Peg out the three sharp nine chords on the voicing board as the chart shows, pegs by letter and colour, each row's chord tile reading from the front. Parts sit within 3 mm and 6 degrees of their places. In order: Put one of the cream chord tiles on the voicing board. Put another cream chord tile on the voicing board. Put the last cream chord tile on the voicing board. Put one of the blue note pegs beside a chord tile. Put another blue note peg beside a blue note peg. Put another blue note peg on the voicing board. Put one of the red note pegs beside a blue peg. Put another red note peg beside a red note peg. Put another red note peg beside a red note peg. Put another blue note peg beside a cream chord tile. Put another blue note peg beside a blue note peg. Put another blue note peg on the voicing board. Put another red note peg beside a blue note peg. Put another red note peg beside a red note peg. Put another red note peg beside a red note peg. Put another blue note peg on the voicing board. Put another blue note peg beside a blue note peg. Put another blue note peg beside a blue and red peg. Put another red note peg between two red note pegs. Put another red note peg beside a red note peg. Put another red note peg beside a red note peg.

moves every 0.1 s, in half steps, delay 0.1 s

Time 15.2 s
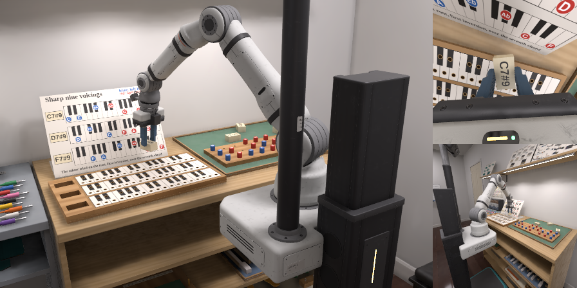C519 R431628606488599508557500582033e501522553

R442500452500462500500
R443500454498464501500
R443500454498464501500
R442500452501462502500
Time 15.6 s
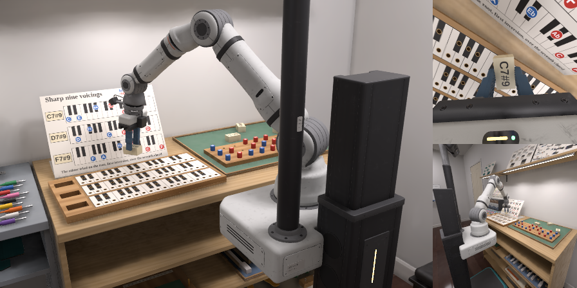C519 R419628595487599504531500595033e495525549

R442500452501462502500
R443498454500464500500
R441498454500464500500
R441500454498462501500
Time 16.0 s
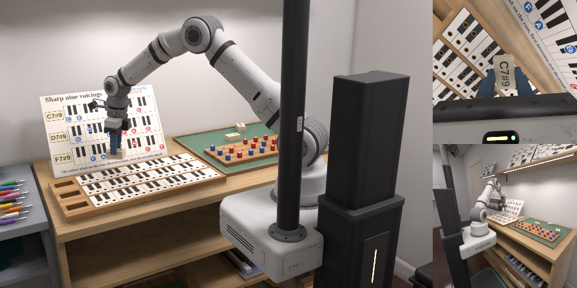C519 R406628585486599501504500600033e488530546

R441500454498462501500
R443500454500464500500
R443500454501464502500
R441500454499462503500
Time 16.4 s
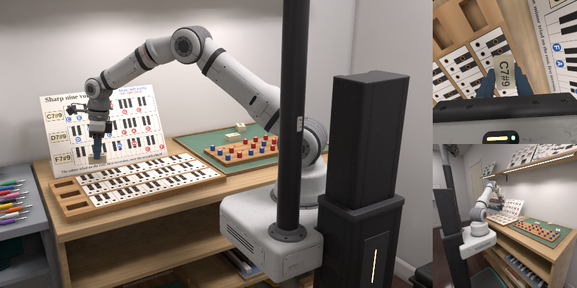C519 R395628576487599497479500598033e483535544

R438502453498464501500
R431508449500466500500
R427514446501472502500
R439524457501482502500
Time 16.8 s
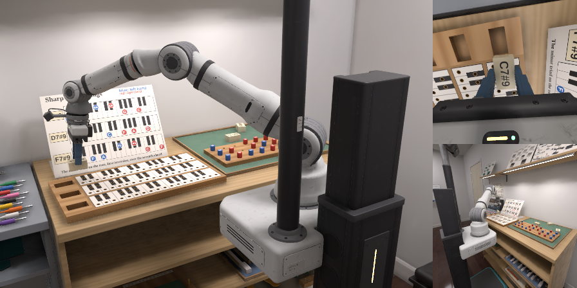C519 R381629565488599494454500589033e474545540

R456532470500492500500
R477532482
R492524494
R500510500
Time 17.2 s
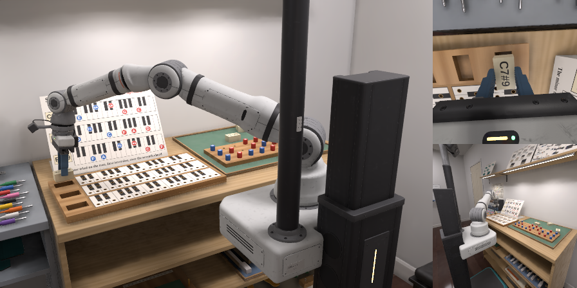C519 R373636559488599493449500586033e466558538

hold
hold
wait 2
R499504498
R499508496
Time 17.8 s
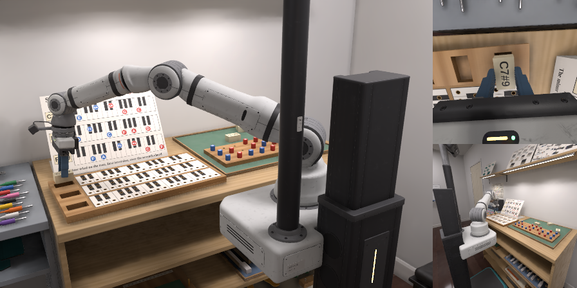C519 R373637559488599493449500586033e466558538

R499510496
R499510498
R500510500
R500510500
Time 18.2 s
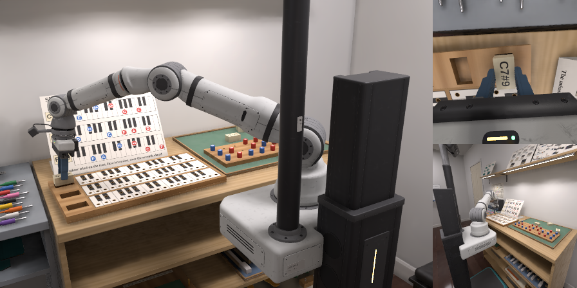C519 R372639558488599493449500586033e466559537

R500512500
R500516500
R500516500
R502514499
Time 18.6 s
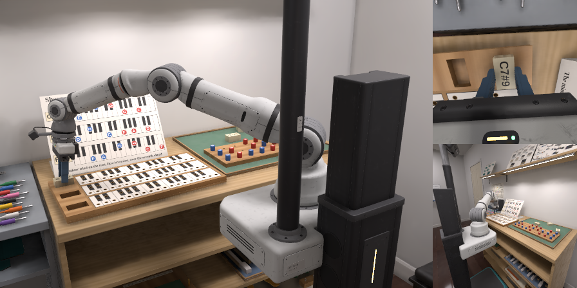C519 R372642558488599493449500586033e465560538

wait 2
R500500500
hold
R500500500500500500513
hold
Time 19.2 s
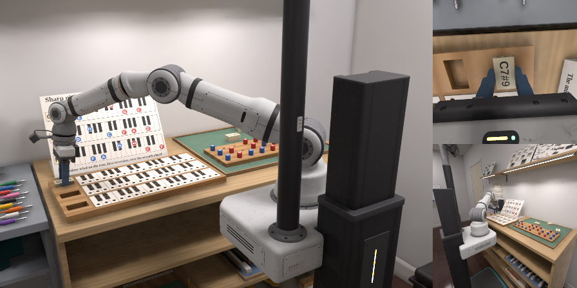C519 R372643558488599493449500586033e465560538

hold
hold
R500498500
R500494500
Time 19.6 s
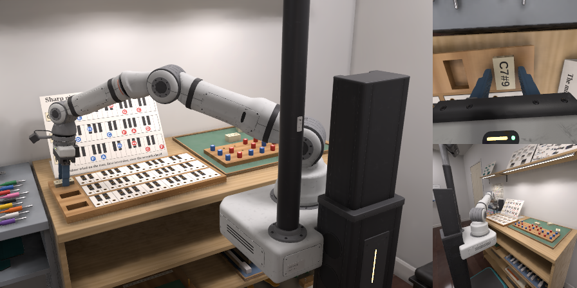C519 R372643558488599493449500586046e465561538

R500488500
R500480500
R503474501500500500504
R516466510
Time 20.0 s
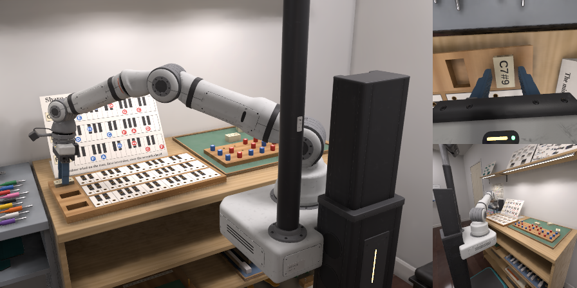C519 R372641558488599493449500586046e466560537

R535460522
R558466542500504500500
R579480554500508500500
R590490561500510500500
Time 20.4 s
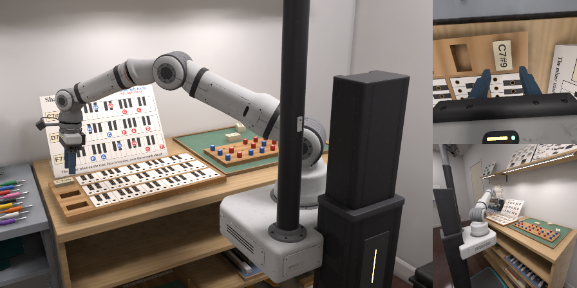C519 R382634565488599493451500587050e474545541

R590496563501514497500
R590498561501518497500
R590500561501520497500
R590498563501520497500
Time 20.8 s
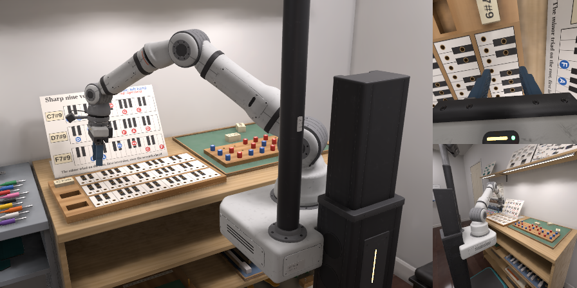C519 R399633577488599495459500591050e482536545

R590500563501520496500
R590500563501520496500
R590498563501518497500
R590498561501518497500
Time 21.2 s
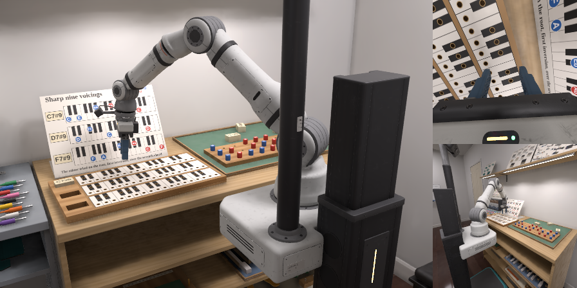C519 R421633593489599497475500597050e495526552

R590500561501520497500
R590500563499520496500
R590498563499520496500
R590500561501520497500
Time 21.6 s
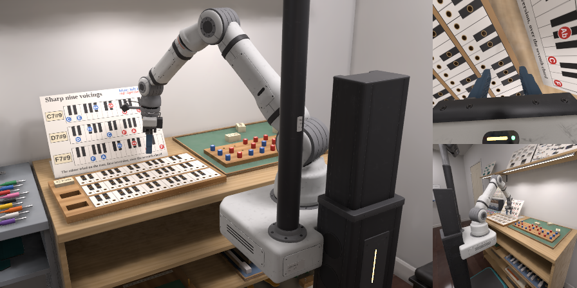C519 R440633607490600498490501599050e505522558

R590500561501520497500
R590498563501520497500
R590500563501520496500
R590500561499520496500
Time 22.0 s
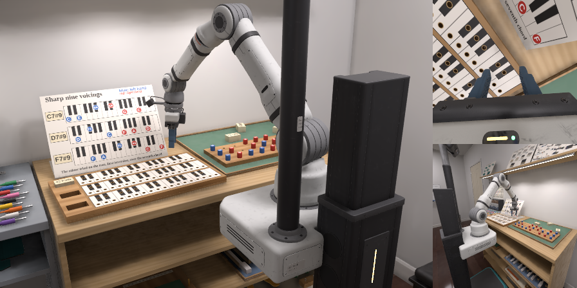C519 R460633621492600500505500600050e514520563

R590500561499520498500
R590500563501520497500
R590500561501520496500
R588500562499520496500
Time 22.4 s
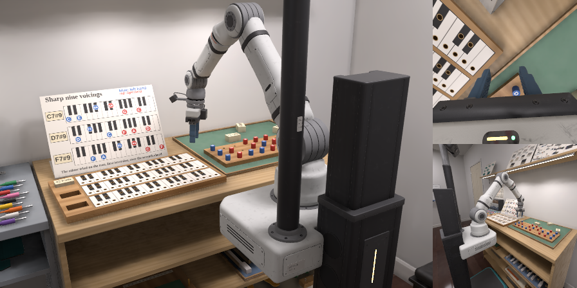C519 R480633634494600501520500598050e523521570

R588500564499520498500
R590500563501520497500
R590498561501520497500
R590500561499520498500
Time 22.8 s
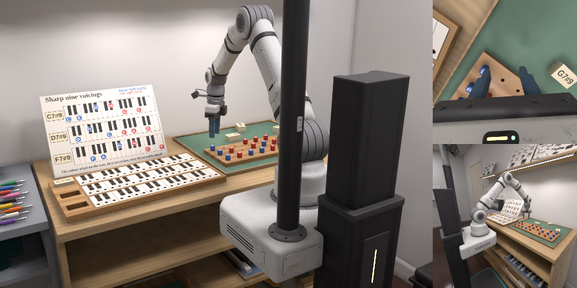C519 R497633647495600501533500594050e529523575

R590500561499518496500
R590500561499518496500
R590500561499520498500
R590500563499520498500
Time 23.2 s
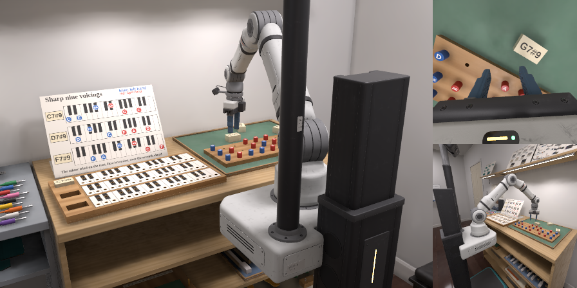C519 R519633662497600501548501588050e540529584

R590500561499520498500
R590500561501520497500
R590500561501520497500
R590500561499518498500
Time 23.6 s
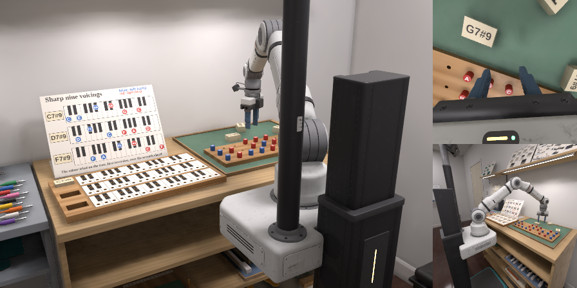C519 R536633674498600501559500580050e547535590

R588500562499516498500
R588502562499512498500
R582506557499510498500
R569514549
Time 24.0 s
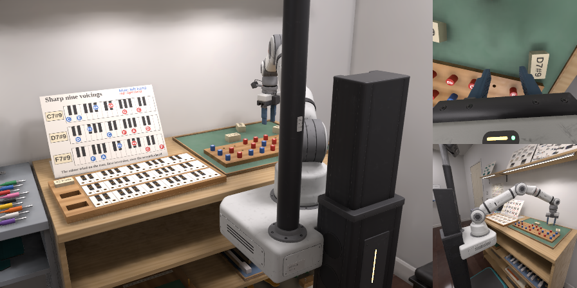C519 R558633689500600500569501572050e558552601

R552518536
R530520520
R513518508
R503510503
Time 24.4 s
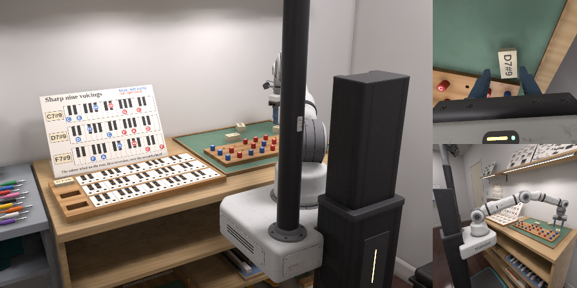C519 R567637696500600499570500571050e562562605

hold
hold
hold
R499504504
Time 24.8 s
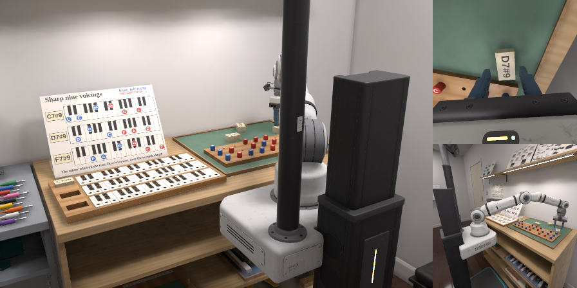C519 R567638696500600500570500571050e562562605

R498510507
R497512505
R499512503
R500514500
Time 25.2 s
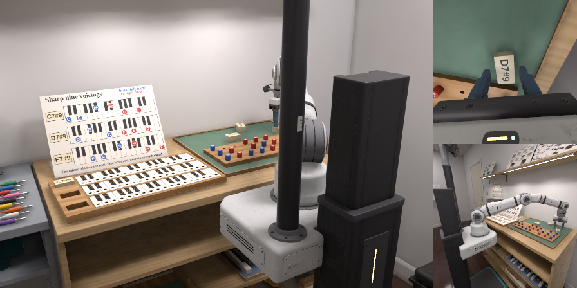C519 R567640697500600500570500571050e562565606

R500520500
R500516500
R500510500
R502504499
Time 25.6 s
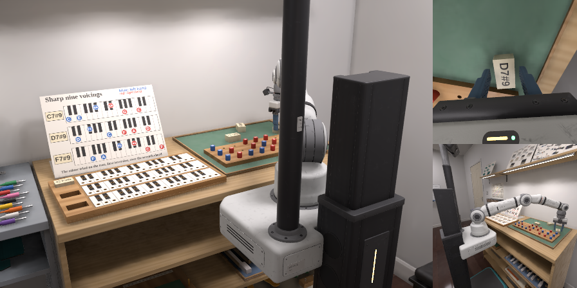C519 R567644697500600500570500571050e562567607

hold
hold
R500498500500500500460
R500500500500500500460
R499500498500500500460
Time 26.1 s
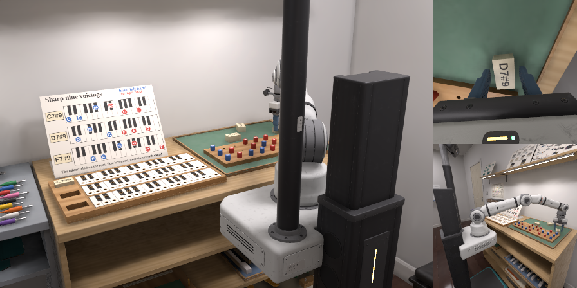C519 R567644697500600500570500571047e562567607

R499500498500500500460
R500498500500500500466
hold
R500498500
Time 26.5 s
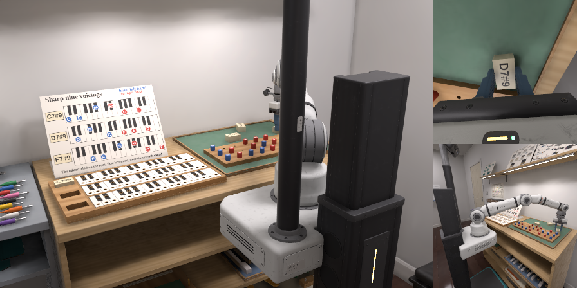C519 R567644697500600500570500571033e562567607

R500492500
R500484500
R500476500
R497466497
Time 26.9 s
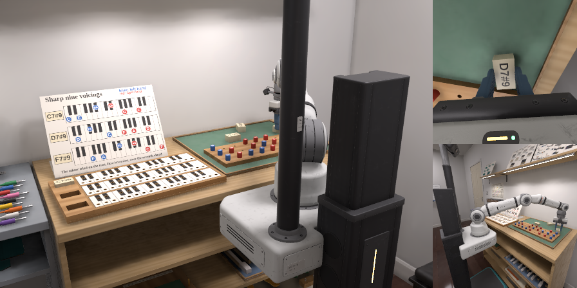C519 R567642697500600500570500571033e562566606

R485456488
R471452476
R450458456500496500500
R431472438500494500500
